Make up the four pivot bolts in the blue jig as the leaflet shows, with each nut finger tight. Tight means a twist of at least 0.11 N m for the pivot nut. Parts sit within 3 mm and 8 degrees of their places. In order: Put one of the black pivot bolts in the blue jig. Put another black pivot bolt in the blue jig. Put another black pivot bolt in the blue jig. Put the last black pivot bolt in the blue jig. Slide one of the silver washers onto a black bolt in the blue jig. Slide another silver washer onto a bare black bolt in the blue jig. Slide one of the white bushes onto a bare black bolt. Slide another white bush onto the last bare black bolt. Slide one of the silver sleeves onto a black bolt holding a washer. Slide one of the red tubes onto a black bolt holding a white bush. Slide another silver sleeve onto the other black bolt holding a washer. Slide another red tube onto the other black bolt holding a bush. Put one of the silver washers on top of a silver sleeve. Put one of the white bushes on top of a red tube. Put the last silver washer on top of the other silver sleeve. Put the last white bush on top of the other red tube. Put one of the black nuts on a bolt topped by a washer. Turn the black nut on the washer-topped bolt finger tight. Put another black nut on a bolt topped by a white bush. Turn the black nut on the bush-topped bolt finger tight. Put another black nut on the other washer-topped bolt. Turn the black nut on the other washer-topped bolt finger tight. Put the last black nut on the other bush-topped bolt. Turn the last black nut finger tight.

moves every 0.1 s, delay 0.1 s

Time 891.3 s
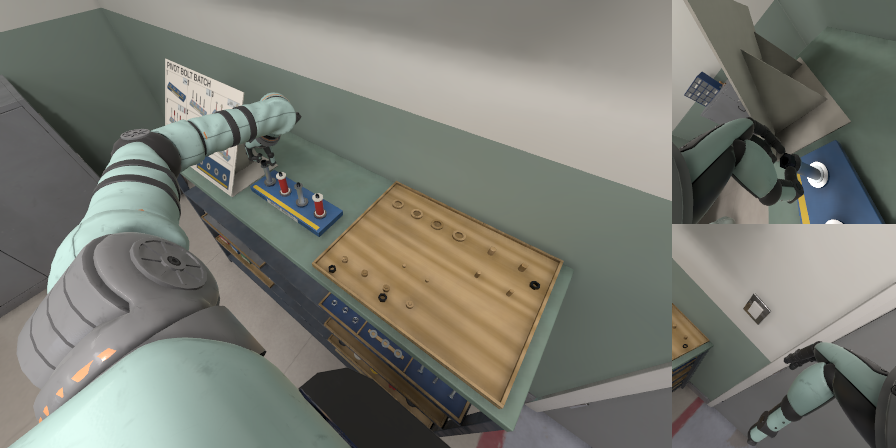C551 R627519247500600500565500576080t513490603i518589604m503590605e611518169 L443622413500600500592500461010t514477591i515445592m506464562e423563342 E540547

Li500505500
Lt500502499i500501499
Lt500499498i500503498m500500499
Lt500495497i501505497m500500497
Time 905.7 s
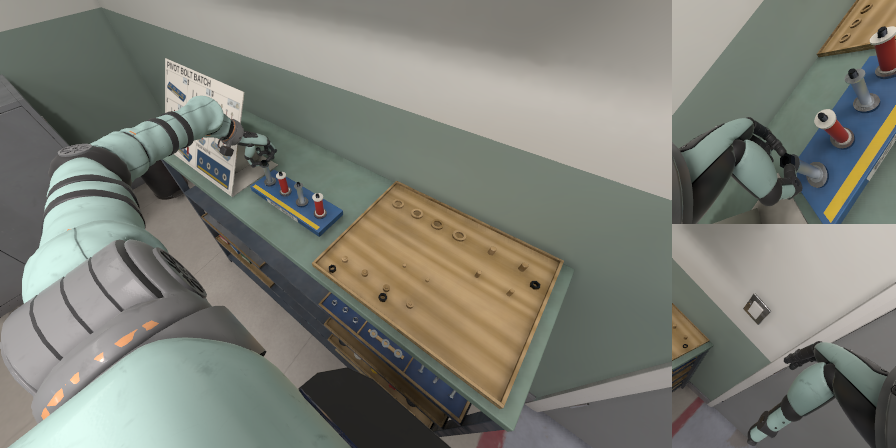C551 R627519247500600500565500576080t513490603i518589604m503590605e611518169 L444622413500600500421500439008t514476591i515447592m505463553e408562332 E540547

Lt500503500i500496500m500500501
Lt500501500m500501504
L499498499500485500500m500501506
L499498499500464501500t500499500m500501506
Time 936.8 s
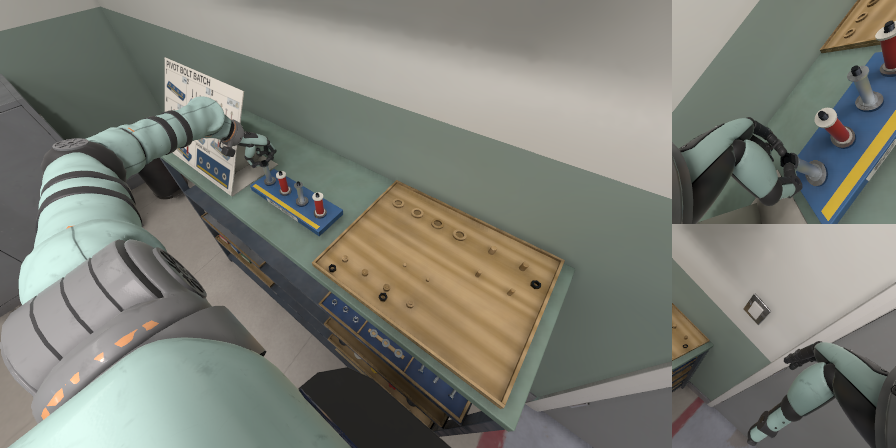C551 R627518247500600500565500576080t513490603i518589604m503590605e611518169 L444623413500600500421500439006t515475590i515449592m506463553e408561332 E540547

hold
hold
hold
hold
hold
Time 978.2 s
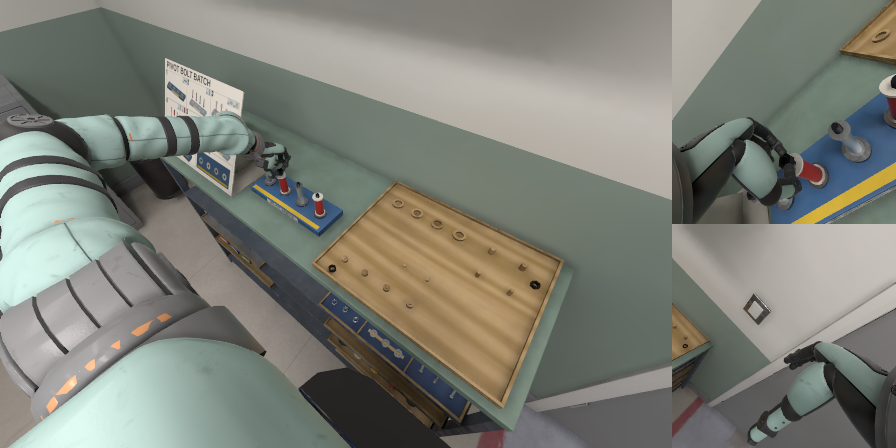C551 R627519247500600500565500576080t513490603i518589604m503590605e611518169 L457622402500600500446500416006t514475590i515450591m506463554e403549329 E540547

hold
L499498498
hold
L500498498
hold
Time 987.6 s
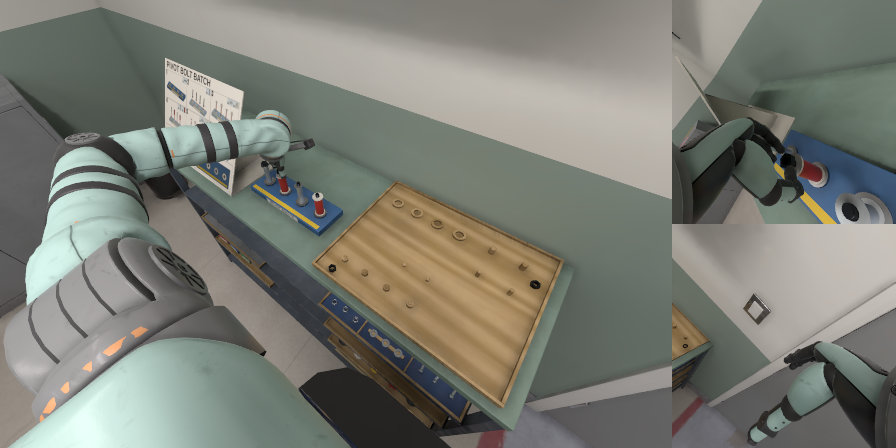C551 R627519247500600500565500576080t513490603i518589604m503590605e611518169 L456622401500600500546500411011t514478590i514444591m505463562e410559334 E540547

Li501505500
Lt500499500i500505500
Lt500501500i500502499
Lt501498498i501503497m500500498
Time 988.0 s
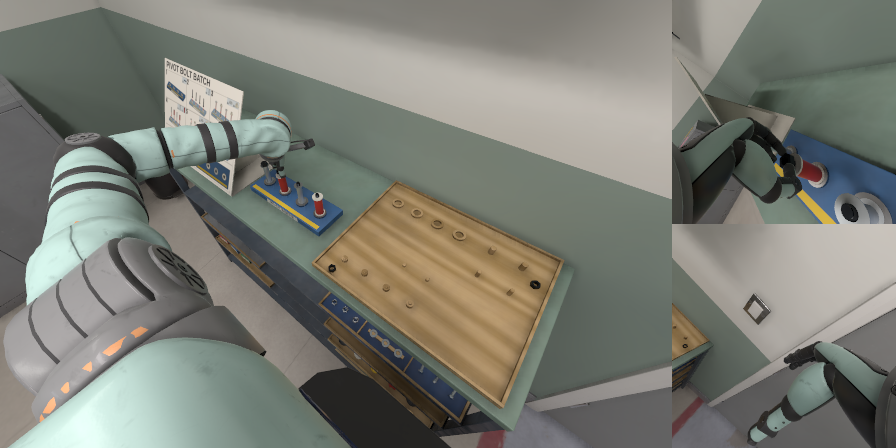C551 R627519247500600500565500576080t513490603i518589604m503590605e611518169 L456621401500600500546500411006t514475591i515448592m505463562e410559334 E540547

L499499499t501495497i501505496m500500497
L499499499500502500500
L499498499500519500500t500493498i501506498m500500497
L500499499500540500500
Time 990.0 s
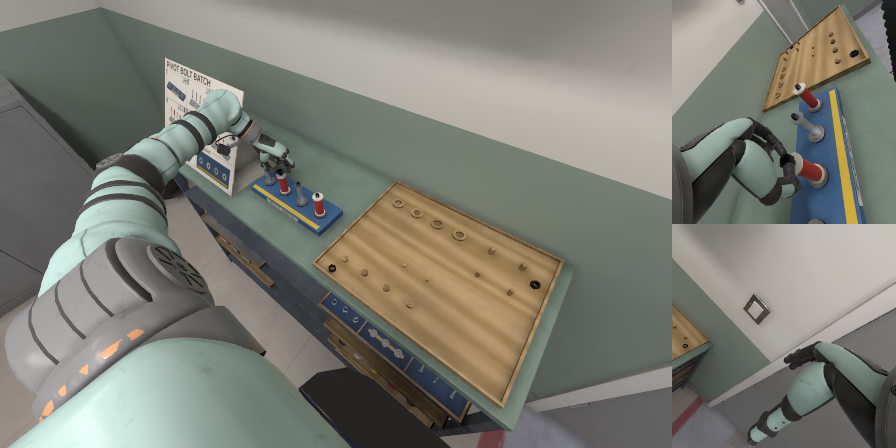C551 R627518247500600500565500576080t513490603i518589604m503590605e611518169 L457622401500600500400500505006t514474590i515449591m505463553e416569336 E540547

Lm500501501
Lt500502500i500498500
Lt500503500i500498500
Lt500504500i500497500
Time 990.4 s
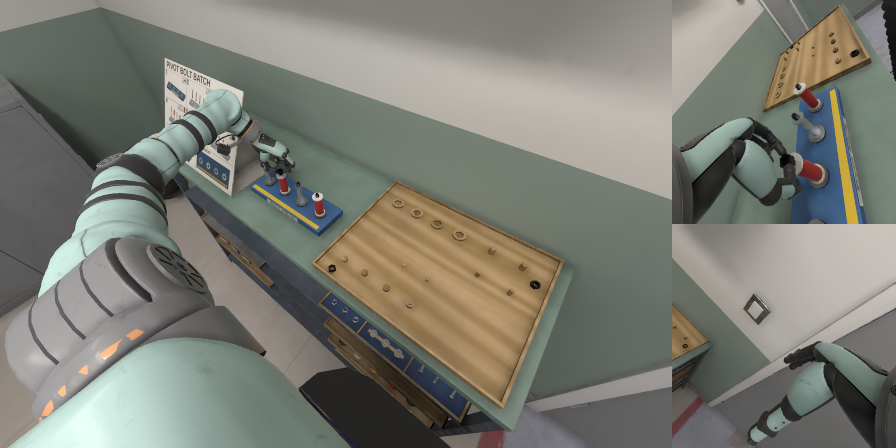C551 R627519247500600500565500576080t513490603i518589604m503590605e611518169 L457622401500600500400500505008t514476590i515447591m505463553e415569336 E540547

hold
L500498499500499500500t500501500i500497500m500500503
L499498499500483500500t500499500i499498500m500500505
L499499499500461500500m500501506
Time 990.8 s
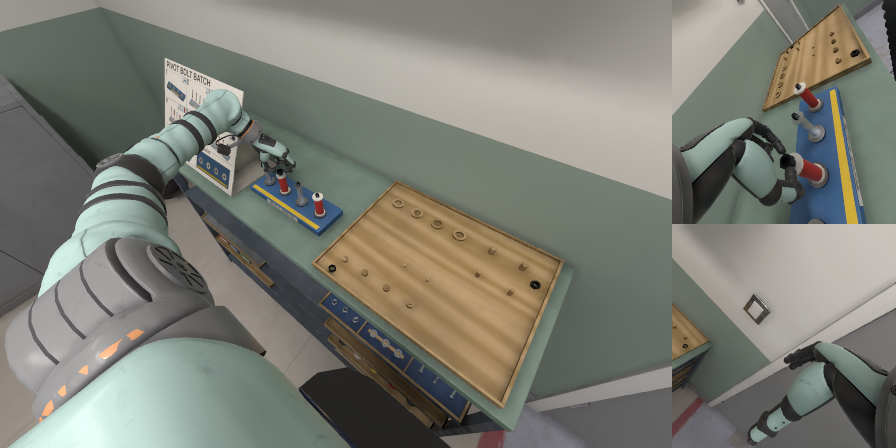C551 R627519247500600500565500576080t513490603i518589604m503590605e611518169 L457622401500600500400500500013t514479590i515444591m505464555e413569334 E540547

L498498499500449500500m500500505
L498498499501446500500m500500504
L501498498501451500500e493449497
L502498497501458499500
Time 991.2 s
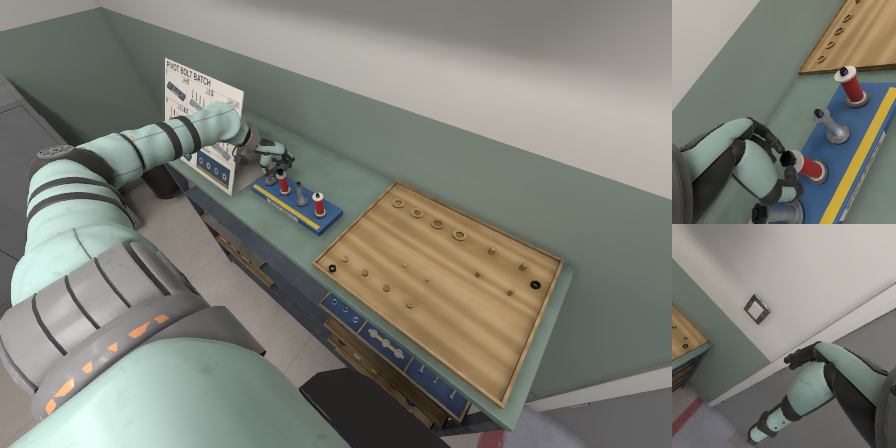C551 R627518247500600500565500576080t513490603i518589604m503590605e612518170 L457622402498600499427498432012t514478590i514443591m505464561e404552329 E540547

L501498498501462499500
L500499498500458499500
L498498499501452499500
L498497500502448500500
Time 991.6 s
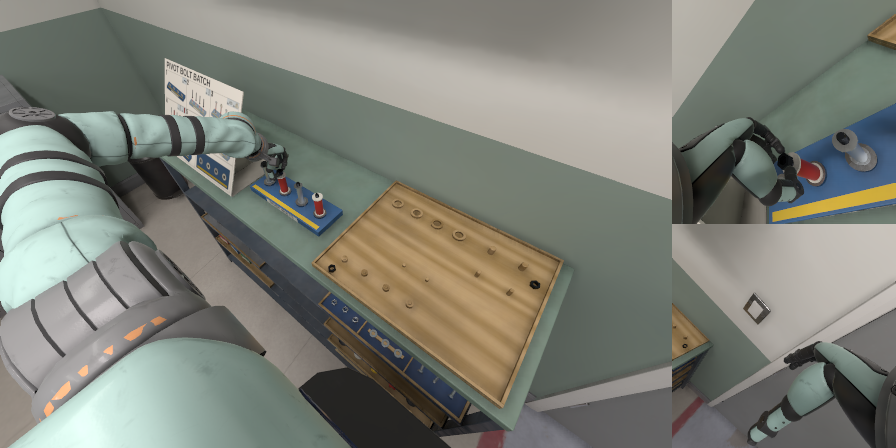C551 R627519247500600500565500576080t513490603i518589604m503590605e611518169 L456622401500600498483498401012t514478590i514443591m505464562e405549330 E540547

L499497500501446501500
L500497499500462501500
L501498499500485501500
L500499498
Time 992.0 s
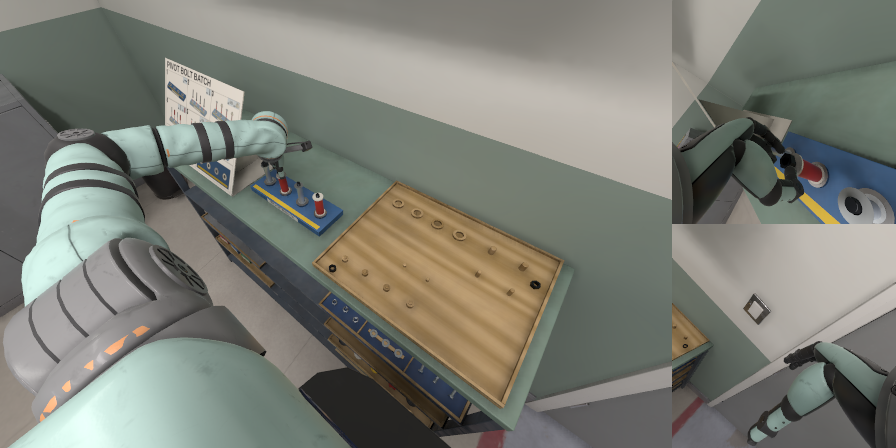C551 R627519247500600500565500576080t513490603i518589604m503590605e611518169 L456622401500600500545499411012t514478590i514443591m505464562e410558334 E540547

hold
hold
hold
Lt500496500i500504500
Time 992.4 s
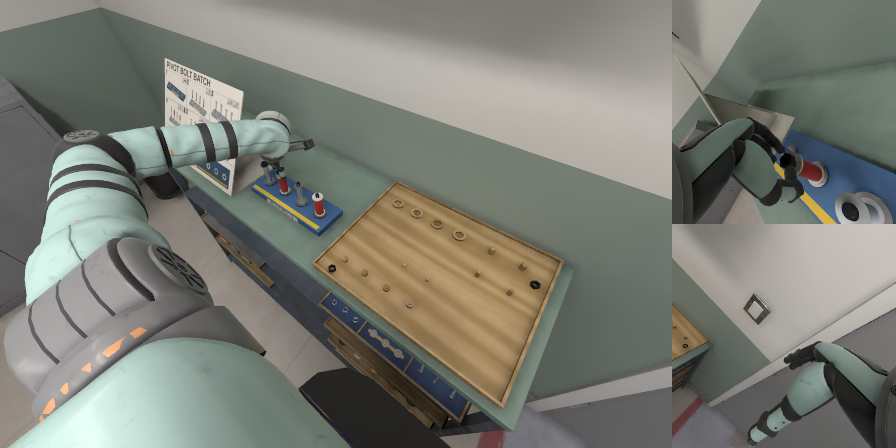C551 R627519247500600500565500576080t513490603i518589604m503590605e611518169 L456622401500600500546500411012t514478590i514443591m505464562e410558335 E540547

Lt500495500i500505500
hold
Li500505500
Lt500502500i500501500
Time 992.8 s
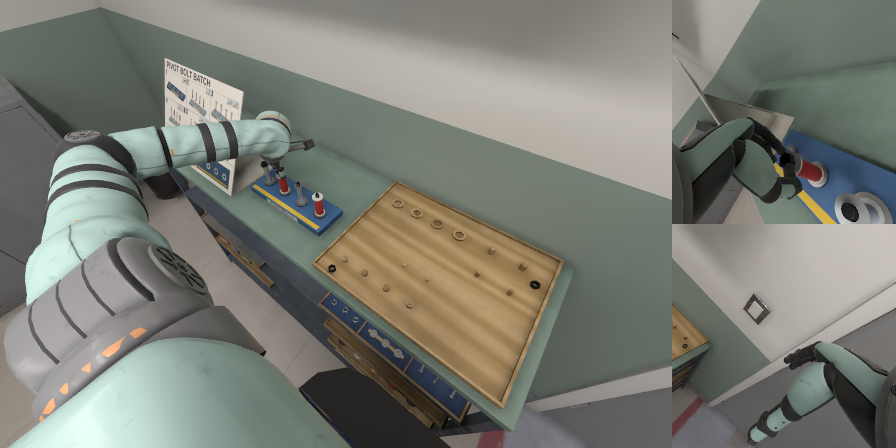C551 R627519247500600500565500576080t513490603i518589604m503590605e611518169 L456622401500600499546500411006t514474590i515447592m505464562e410558334 E540547

Lt500500499i500503498
Lt501496498i501505497m500500498
Lt501494497i501506497m500500497
L500498499500507500500t501494498i501506498
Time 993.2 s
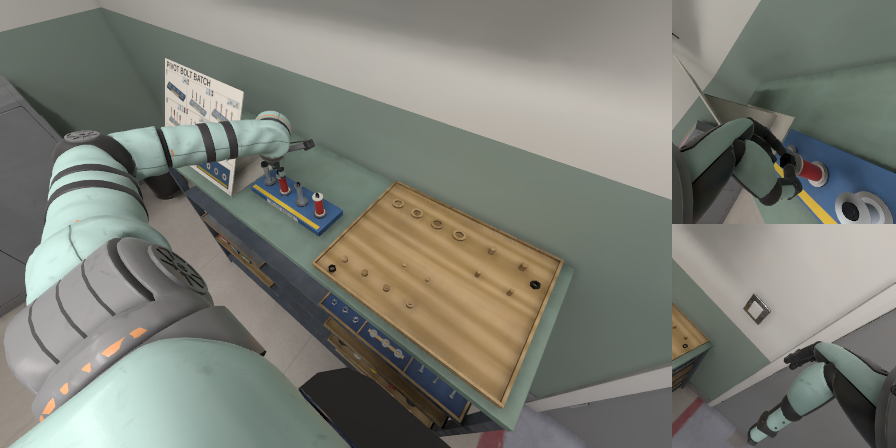C551 R627519247500600500565500576080t513490603i518589604m503590605e611518169 L456622401500600499546500411006t515475590i515449591m505464561e410559334 E540547

L500499499500528500500t501493498i501506498m500500497
L500499500500545500500
L500499499500551499500m500500497
L500499499500550499500
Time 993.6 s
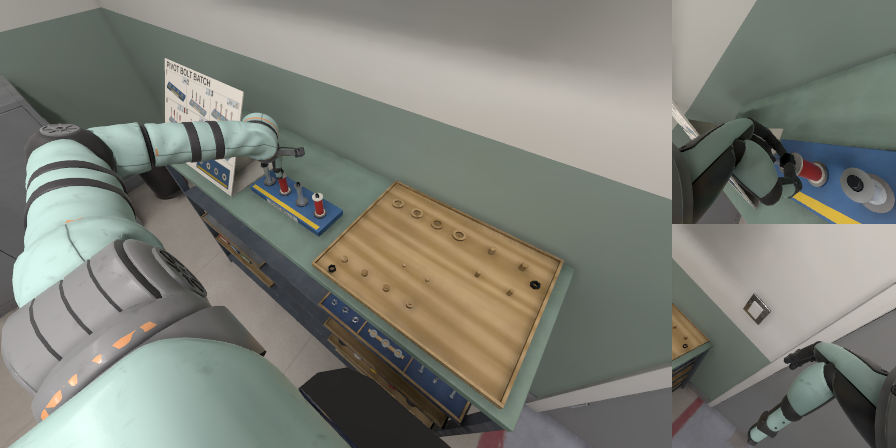C551 R627519247500600500565500576080t513490603i518589604m503590605e611518169 L456622401499600499499499400005t515474590i515449591m505464557e405550330 E540547

L500499500500545499500
L500499501500541499500m500500498e496508497
L500499501500540499500e496532497
L499499500500546499500
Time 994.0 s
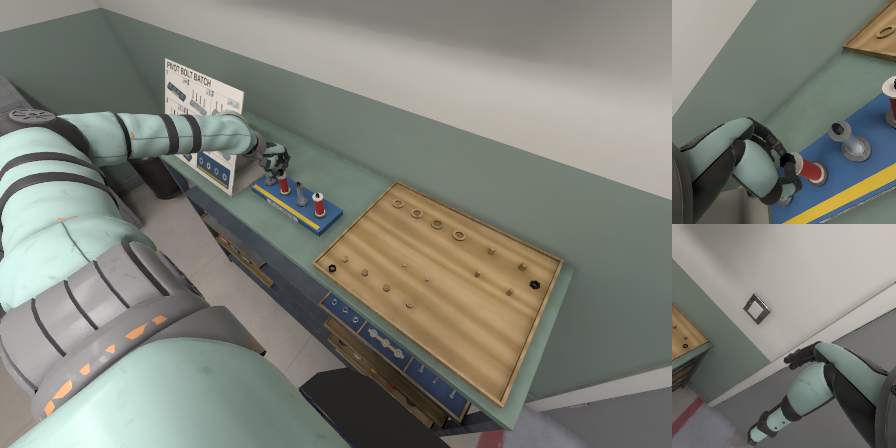C551 R627519248500600500565500576080t513490603i518589604m503590605e611518169 L457623402498600499436498423005t515474590i515449592m505464555e403554329 E540547

L500499499500552499500m500499498
L501498499500555499500
L502499498500548499500
L502499498500527500500
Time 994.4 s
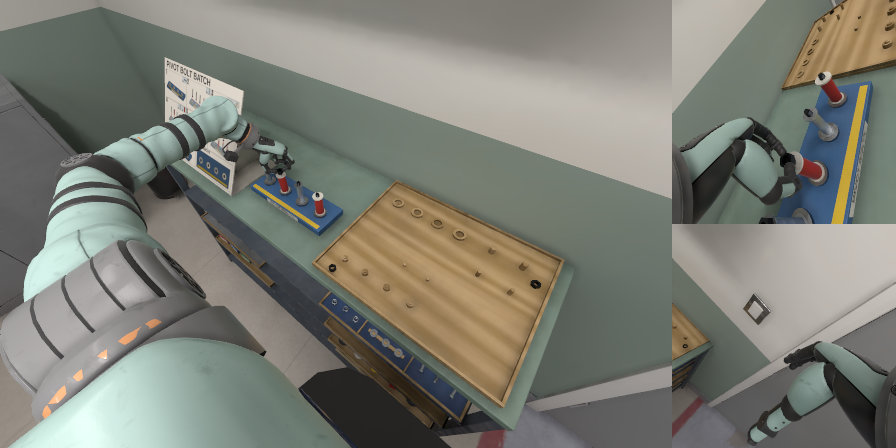C551 R627518247500600500565500576080t513490603i518589604m503590605e611518169 L457622402500600500401500490005t515474590i515449592m505463553e414569335 E540547

L501498498500509501500
hold
hold
Lt500495498i501505498
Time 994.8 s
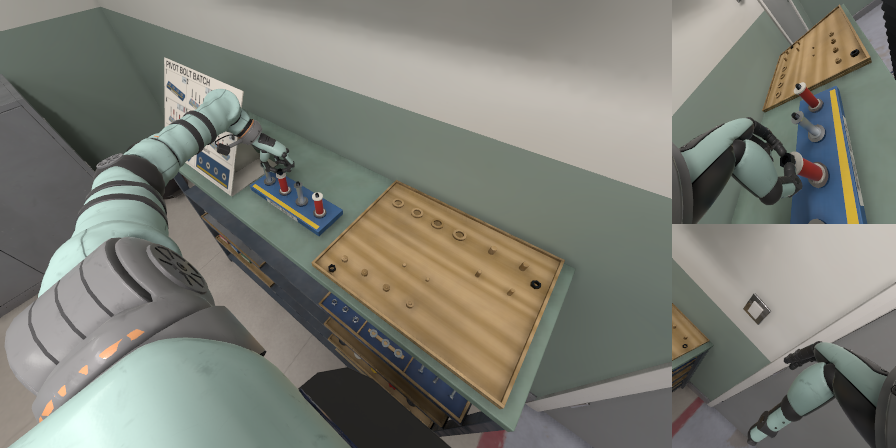C551 R627518247500600500565500576080t513490603i518589604m503590605e611518169 L457622401500600500400500505006t515474591i515449592m505463553e415570336 E540547

Lt500499499i500501499
Lt500501500i500499500
Lt500502500i500498500
Lt500502500i500498500
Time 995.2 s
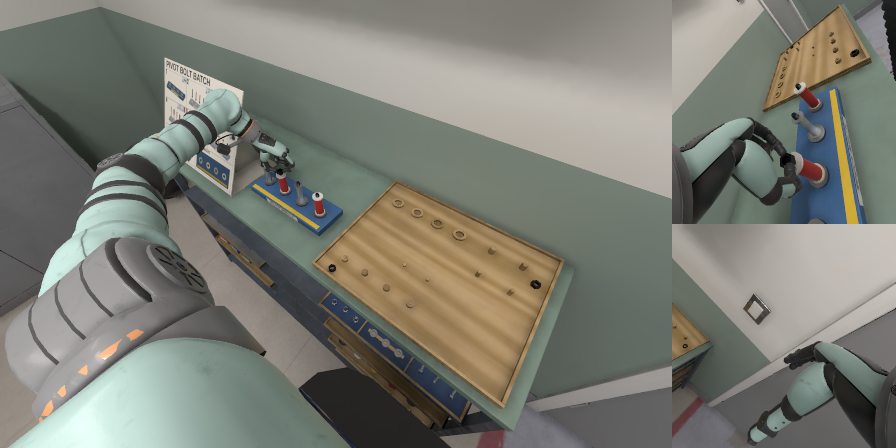C551 R627518247500600500565500576080t513490603i518589604m503590605e611518169 L457622401500600500400500505008t515475591i515447592m505463553e416569336 E540547

Lt500503500i500498500
Lt500503500i500497500
hold
Lt499500500i499497500m500501504
Lm500500505
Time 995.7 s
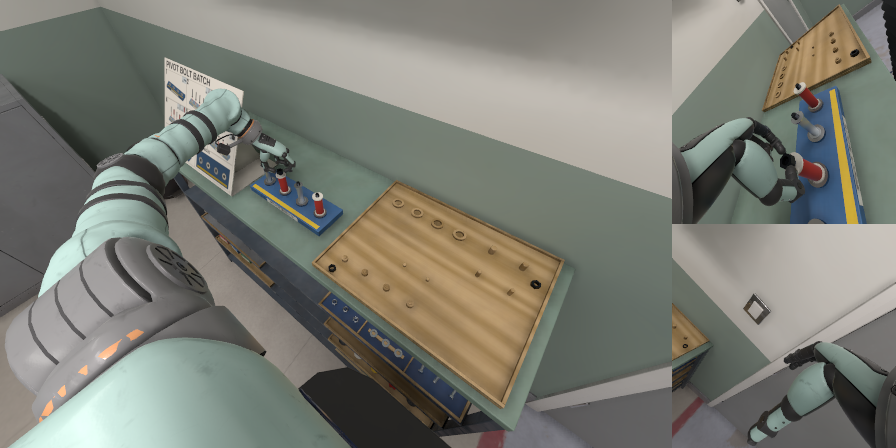C551 R627518247500600500565500576080t513490603i518589604m503590605e611518169 L457622401500600500400500505013t515479591i515444592m505463553e416569336 E540547

L499498499500494500500m500499506
L499499499500474500500m500500505
L499499499500455500500m500500504
L498498499501447500500m500501503e470463481
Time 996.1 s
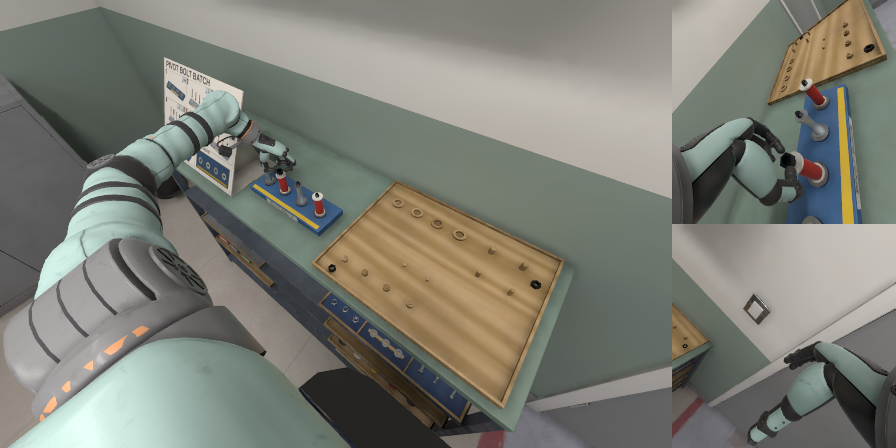C551 R627518247500600500565500576080t513490603i518589604m503590605e611518169 L457622401499600499403499478013t514478591i514443592m505463560e407565330 E540547

L499497499501447500500
L500498498501454499500
L501499497501461499500
L501499498500462499500
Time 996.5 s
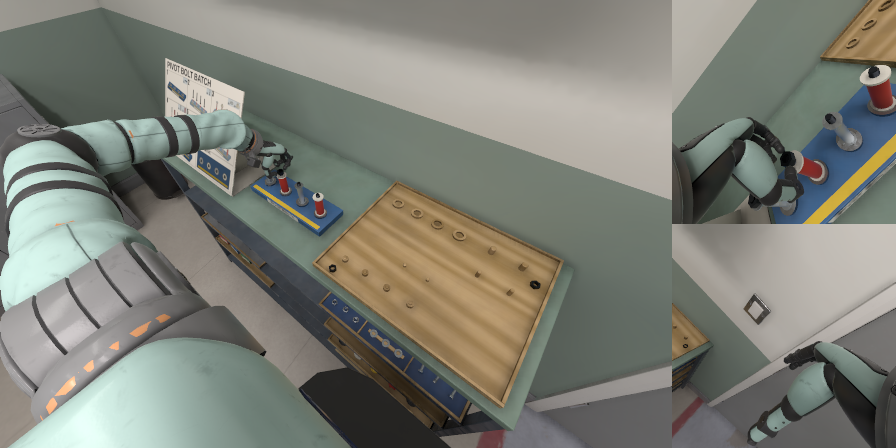C551 R627519248500600500565500576080t513490603i518589604m503590605e611518170 L456622402499600499444499417012t514478591i514442592m505464562e404548330 E540547

L500498499500455499500
L498497499501449500500
L498496500502447501500
L499497499501451501500
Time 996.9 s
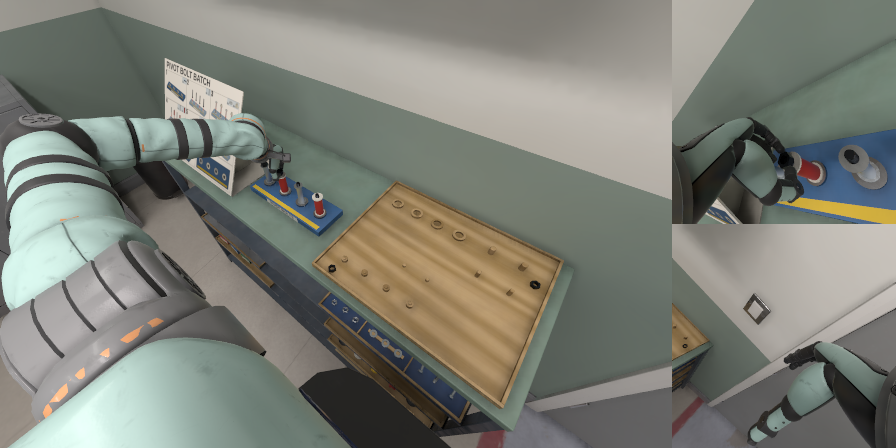C551 R627519247500600500565500576080t513490603i518589604m503590605e611518169 L456622401500600499512499401012t514478591i514442592m505464562e407554332 E540547

L501498499500471501500
L501499499500491501500
hold
hold
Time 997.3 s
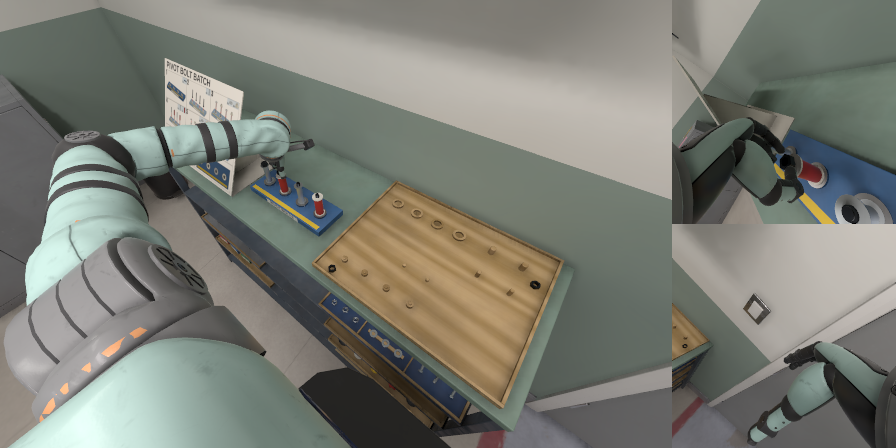C551 R627519247500600500565500576080t513490603i518589604m503590605e611518169 L456622401500600500546500411012t514478591i514442592m505464562e410559334 E540547

hold
Li500501500
Lt501495500i501505500
hold
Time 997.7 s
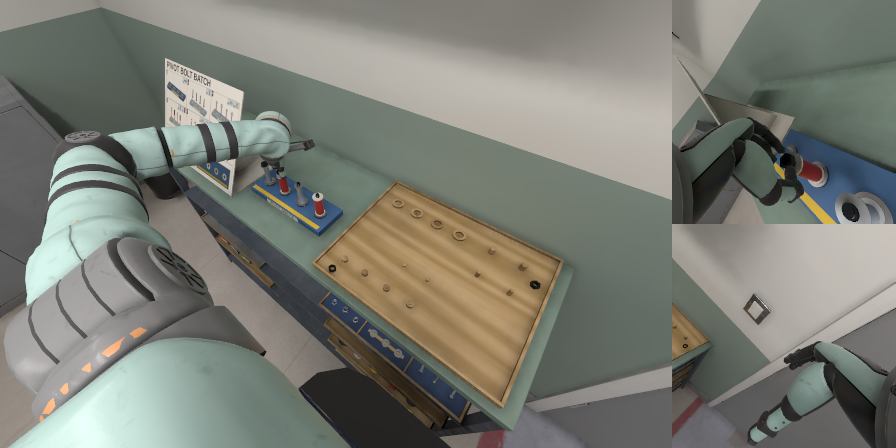C551 R627519247500600500565500576080t513490603i518589604m503590605e611518169 L456622401500600500546500411012t514478591i514443592m505464562e410559335 E540547

Lt500496500i500505500
Li501505500
Lt499502499i500502499
Lt500499498i501504497m500500499
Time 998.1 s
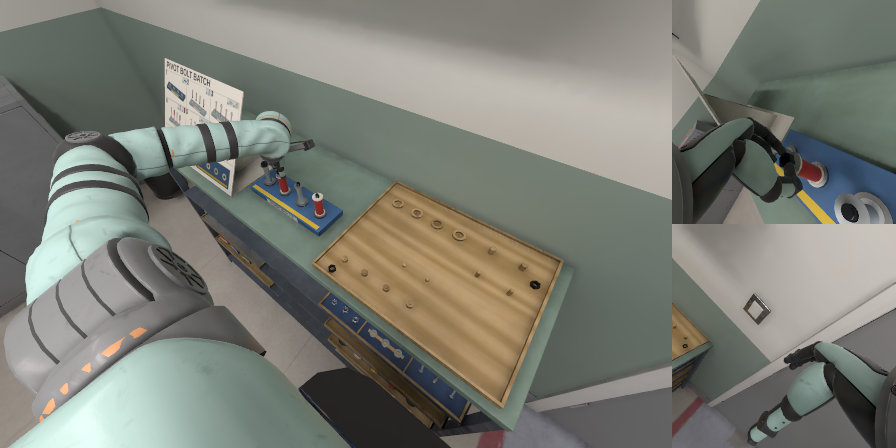C551 R627519247500600500565500576080t513490603i518589604m503590605e611518169 L456622401500600500546500411006t515475591i515448592m505464562e410559335 E540547

Lt501495497i501505496m500500497
hold
L499498499500514500500t501493498i501506498m500500497
L500498499500537500500m500500497
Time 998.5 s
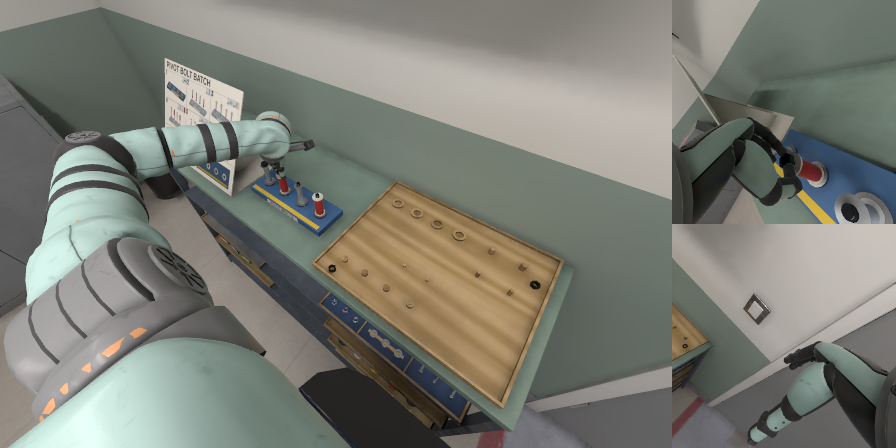C551 R627519247500600500565500576080t513490603i518589604m503590605e611518169 L456622401500600499543499410006t515475590i515449591m505464559e409557333 E540547

L500498499500549499500
L500499499500551499500m500500497
L500499499500548499500
L500498500500543499500
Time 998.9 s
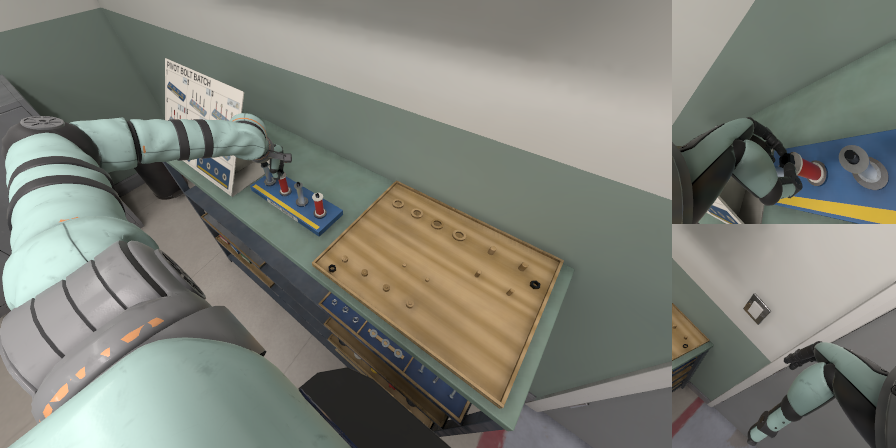C551 R627519247500600500565500576080t513490603i518589604m503590605e611518170 L457622401499600499473498404005t515474590i515449591m505464556e404547330 E540547

L501498501501539499500m500500498e496513498
L500498501501541500500
L499498500500548500500
L500498499500553498500
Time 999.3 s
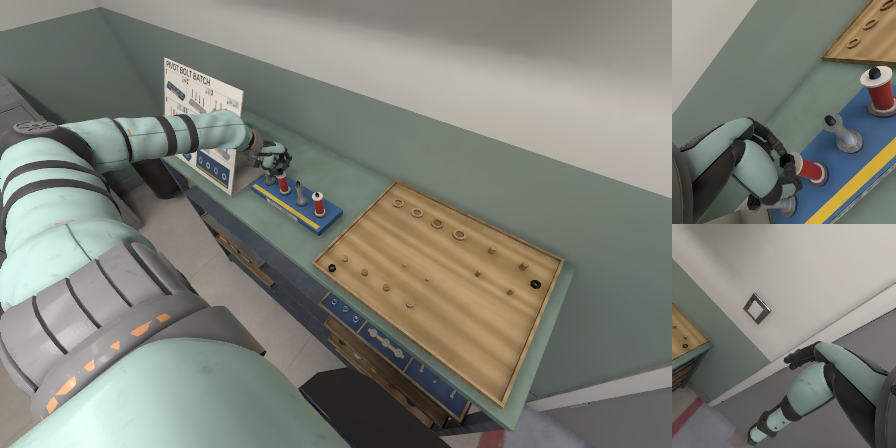C551 R627518247500600500565500576080t513490603i518589604m503590605e611518169 L456622402498600500421498439005t515475590i515449591m506464554e404559329 E540547

L501499498499555498500m500499499
L502498498500543499500
L503498498500520500500
L501498498500505501500
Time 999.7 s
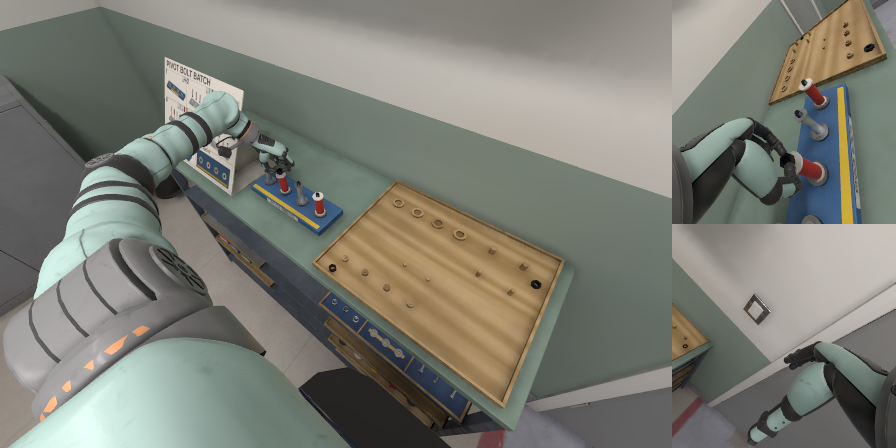C551 R627518247500600500565500576080t513490603i518589604m503590605e611518169 L457622401501600501400501503006t515474590i515449591m505463553e415569335 E540547

hold
hold
Lt500496498i501503498
Lt500499500i500501500
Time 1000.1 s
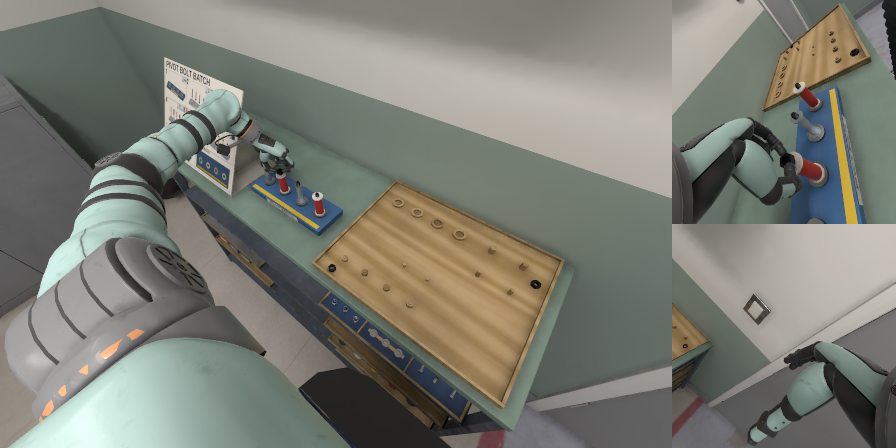C551 R627518247500600500565500576080t513490603i518589604m503590605e611518169 L457622401500600500400500505006t515474590i515449591m505463553e415569336 E540547

Lt500501500i500499500
Lt500502500i500498500
Lt500503500i500498500
Lt500503500i500497500
Lt500503500
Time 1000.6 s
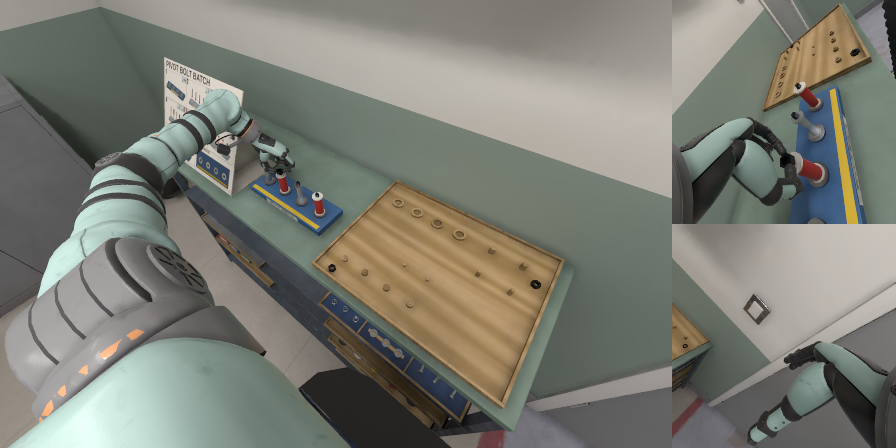C551 R627518247500600500565500576080t513490603i518589604m503590605e611518169 L457622401500600500400500505010t515477591i515447592m505463553e415569336 E540547

Lt499501500i499497500m500501504
Lm500500505
Lm500500505
L500498499500491500500m500500505
